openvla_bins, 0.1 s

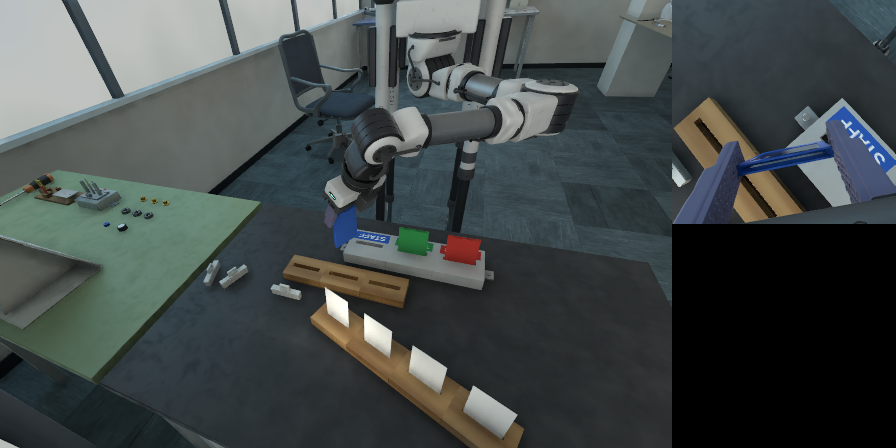R 14 -22 657, -21 49 84, 77 -45 46, 61. Base. Camera 523, -9 -78 -62

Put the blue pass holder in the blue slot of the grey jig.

131 127 128 129 140 138 128 128 128 128
